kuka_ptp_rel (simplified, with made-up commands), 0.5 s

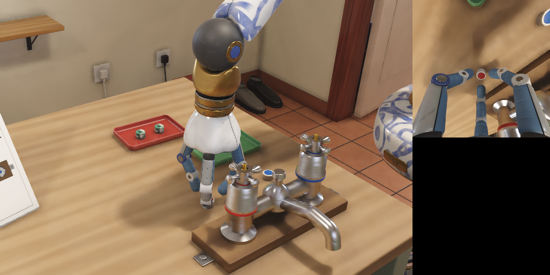R joints 16 48 22 84 -21 52 -102, 600 -9 31, 1 0 -100, -42 91 0, 33, tips 0 -24 147, 21 13 146, -21 12 147. Torso joints 492. Camera 970 633 556, -42 -76 -50, -88 47 4

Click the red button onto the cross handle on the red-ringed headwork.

PTP_REL {A1 -0.19, A2 1.11, A3 -0.40, A4 0.25, A5 -0.47, A6 -1.38, A7 0.30}
GRIP(16.9)
SET_thumb({thumb_x 0.0, thumb_y 8.5, thumb_z 0.0})
SET_index({index_x -5.0, index_y -3.1, index_z 0.0})
SET_middle({middle_x 6.3, middle_y -4.3, middle_z 0.1})
